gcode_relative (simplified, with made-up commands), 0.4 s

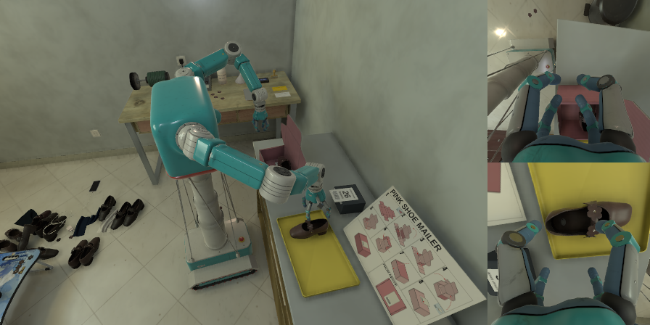R 477 -412 925, 8 -19 -98, -50 84 -21, 102, tips 0 -58 124, 57 0 123, 0 58 123, -57 0 123. L 409 189 992, 1 0 -100, 73 68 0, 37, tips 0 25 123, 25 0 123, 0 -25 123, -25 0 123. Base. Camera 53 -998 1842, 14 73 -67, 97 -25 -6

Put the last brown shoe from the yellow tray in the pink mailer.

T1 G91 G1 X7.1 Y-22.3 Z-4.1 A0.1 B-0.2 C4.6 S102.4
